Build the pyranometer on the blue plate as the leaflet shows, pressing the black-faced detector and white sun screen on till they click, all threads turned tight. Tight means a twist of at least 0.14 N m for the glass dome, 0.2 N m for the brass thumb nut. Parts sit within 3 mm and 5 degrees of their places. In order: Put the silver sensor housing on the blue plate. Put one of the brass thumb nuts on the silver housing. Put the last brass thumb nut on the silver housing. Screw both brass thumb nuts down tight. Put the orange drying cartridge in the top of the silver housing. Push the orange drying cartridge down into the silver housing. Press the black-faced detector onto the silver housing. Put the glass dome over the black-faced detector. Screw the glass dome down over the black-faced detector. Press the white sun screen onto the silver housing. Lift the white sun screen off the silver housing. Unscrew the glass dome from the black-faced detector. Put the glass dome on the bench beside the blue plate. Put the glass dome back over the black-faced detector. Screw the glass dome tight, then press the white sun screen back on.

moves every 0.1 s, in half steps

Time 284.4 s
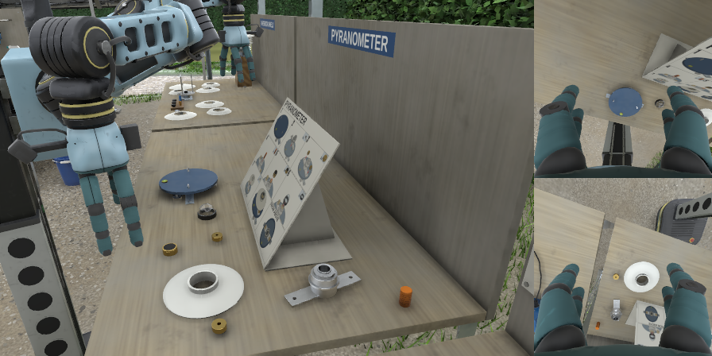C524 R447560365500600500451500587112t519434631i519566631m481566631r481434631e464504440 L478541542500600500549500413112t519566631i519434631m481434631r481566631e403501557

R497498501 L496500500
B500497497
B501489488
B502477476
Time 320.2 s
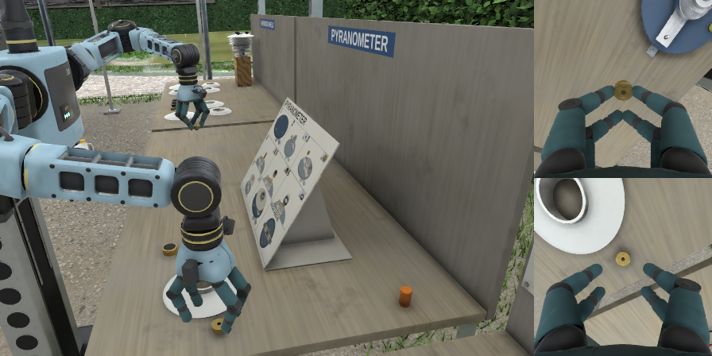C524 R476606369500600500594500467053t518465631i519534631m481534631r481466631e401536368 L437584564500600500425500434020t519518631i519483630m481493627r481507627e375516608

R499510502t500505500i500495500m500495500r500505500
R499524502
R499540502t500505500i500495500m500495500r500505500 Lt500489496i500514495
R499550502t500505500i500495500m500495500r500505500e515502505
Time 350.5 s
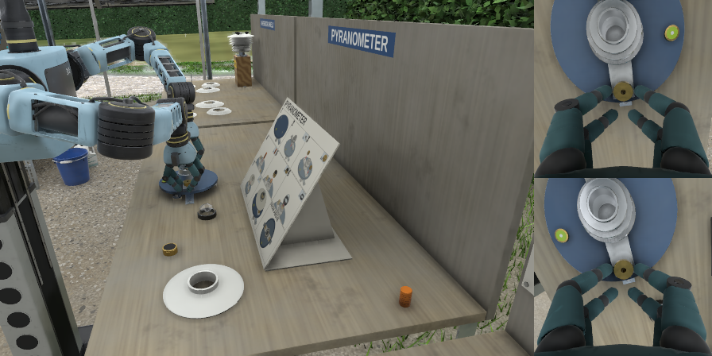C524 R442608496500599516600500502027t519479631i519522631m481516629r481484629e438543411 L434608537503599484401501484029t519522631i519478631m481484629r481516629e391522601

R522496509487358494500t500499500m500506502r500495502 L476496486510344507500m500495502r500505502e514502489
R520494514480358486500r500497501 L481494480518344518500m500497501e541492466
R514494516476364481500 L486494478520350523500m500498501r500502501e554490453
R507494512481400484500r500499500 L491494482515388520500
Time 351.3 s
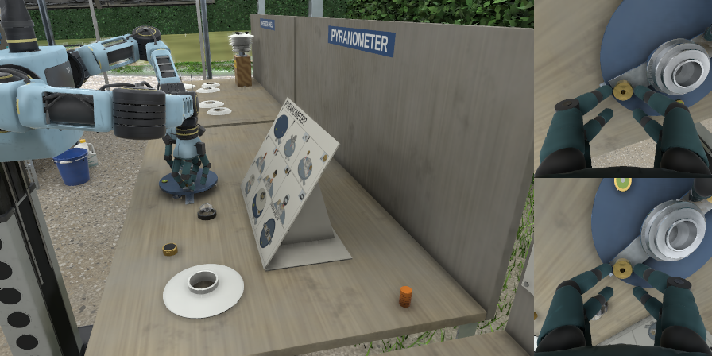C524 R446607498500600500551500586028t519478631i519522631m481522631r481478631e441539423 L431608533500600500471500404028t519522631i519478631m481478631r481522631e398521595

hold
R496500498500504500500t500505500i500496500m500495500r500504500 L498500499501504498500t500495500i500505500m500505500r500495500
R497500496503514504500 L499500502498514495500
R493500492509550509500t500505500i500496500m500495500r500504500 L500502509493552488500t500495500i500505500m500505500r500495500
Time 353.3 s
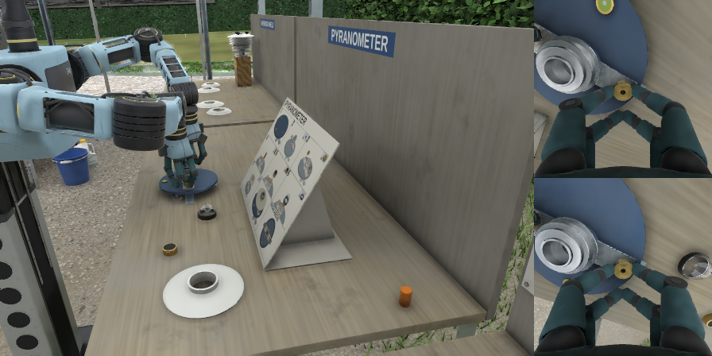C524 R438607498500600499562500422019t519483630i519518631m481505627r481493627e441543422 L439608535500600500434500575019t519517630i519482631m481494626r481506627e400522593

R498500495504486497500t500504499i500494498m500497499r500503499 L497498501496486503500t500496499i500506498m500503499r500497499
R503500490511450492500t500499500i500501500m500501500r500499500 L493500505488446507500t500501500i500499500m500499500r500501500
R507502486520412487500t500497500i500503500m500503500r500497500 L486502511478404514500t500503500i500497500m500497500r500503500
R511504486525380485500t500496500i500504500m500504500r500496500 L479504512473370514500t500503500i500496500m500496500r500504500e454514544
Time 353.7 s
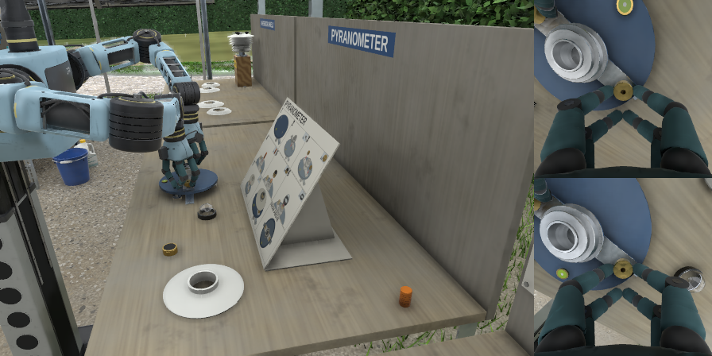C524 R439608497503600506581501442024t519480631i519520631m481507627r481491627e440543419 L438608536497600493415501552025t519520631i519480631m481492627r481508627e398523595

R518504486526366488500 L475504510475352510500
R521502493519360494500t500499500m500505501r500495501 L471502504482346505500
R524500496510358498500i500499500m500509502r500493502 L470500497492344503500m500493502r500507502
R523498502497358496500i500499500m500510503r500492503 L471498490503344504500m500491503r500509503
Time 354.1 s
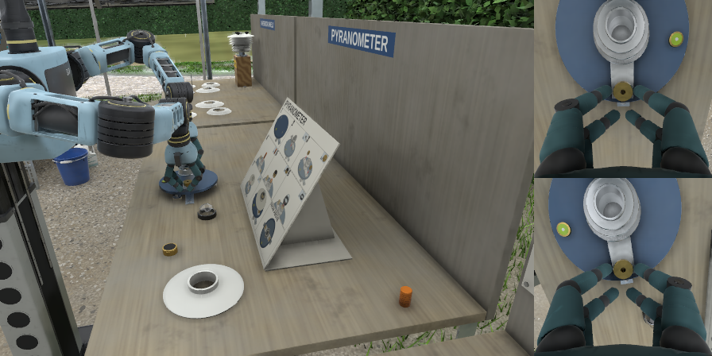C524 R442608496498599516599500512028t519478631i519522631m481514628r481485629e439542411 L434608536505599484404500474028t519521631i519478631m481487628r481513628e390524602

R522496509487358494500i500499500m500509503r500493503 L477496484512344508500t500501500m500491503r500509503e523482480
R518494513480358486500i500501500m500506502r500495502 L481494480518342518500m500494502r500507502e546478460
R514494516477364482500t500499500i500501500m500504501r500496501 L485494477520350523500m500496501e556480449
R507494512481400484500 L491494482515388520500m500497501r500503501
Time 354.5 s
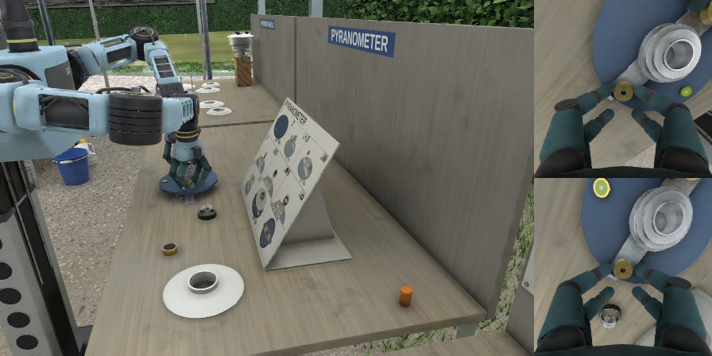C524 R445608497497600504565499576028t519478631i519522631m481521631r481479631e441540419 L431608534504600497453499412029t519522631i519477631m481479630r481521631e395521598

R503496508489440490500
hold
R497498501499492497500
hold
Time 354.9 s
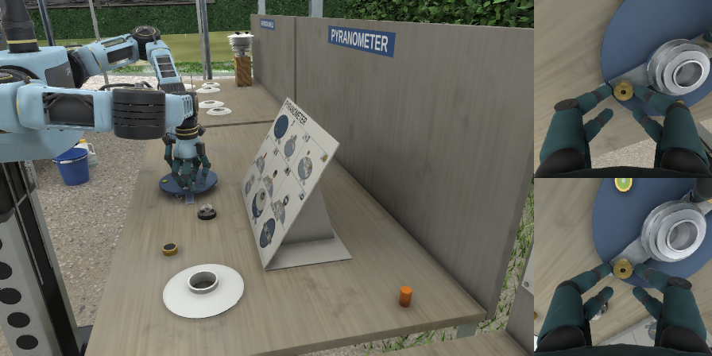C524 R446607498500600500551500586029t519477631i519522631m481522631r481478631e441539423 L431608533500600500471500404029t519522631i519477631m481478631r481522631e398521595

hold
R499500497500504500500t500505500i500495500m500496500r500505500 L498500499501504498500t499496500i500505500m500505500r500495500
R497500496503514504500 L497500501499514497500
R494502490509550509500t500505500m500496500r500505500 L499502506493552488500t500496500i500505500r500495500
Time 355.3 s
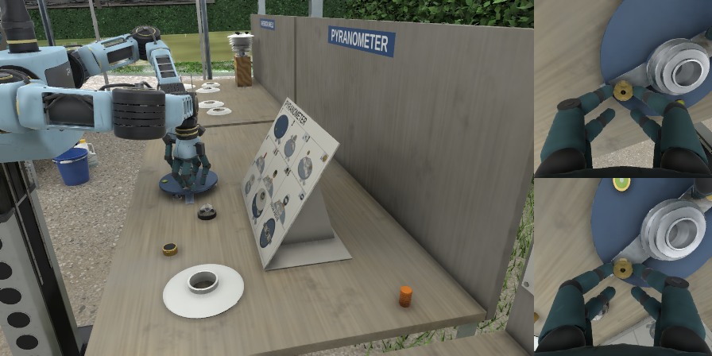C524 R446607498499600500554500584022t519481631i519519631m481519631r481482631e441539423 L431608533501600500468500405023t518520631i519481631m481482631r481518631e398521595

R489502486516588517500t500501500i500499500m500499500r500501500 L502504514486596478500i500504499m500503499r500497499
R486504484521618517500t500506498i500490497m500491497r500509497 L508504520483630476500t500493498i500513496m500511496r500489496e449514546
R481504484522634515500t500512495i500481492m500483493r500517493 L513504520483648481500t500487495i500521491m500519492r500481492e457514537
R477504489516640508500t500515493i500476489m500479490r500521490 L520502514487654489500t500485494i500524489m500520491r500480491
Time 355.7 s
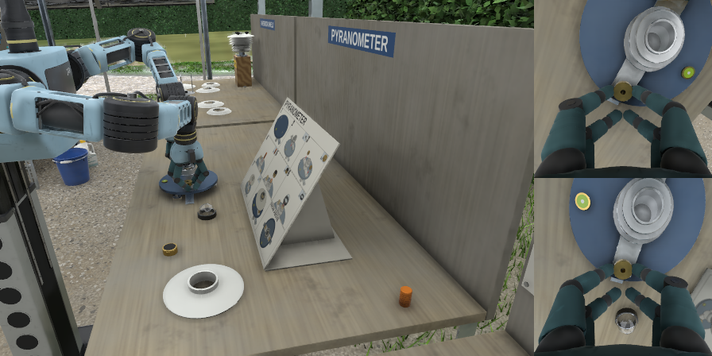C524 R443608496495599513592499539019t519482630i519518631m481508627r481493627e440541415 L433608536507599488417499445019t519518630i519482631m481494627r481506627e391522601

R475500492509642504500t500515494m500485493 L524500510494656495500t500484493i500525488m500515493r500485492
R474498498496642503500t500516494i500476489m500489495r500511494 L525498503504658497500t500484494r500488494
R473496505487642505500 L526496497512658497500e544500464
R477494511478642509500e513502560 L523494489522658491500e553490450
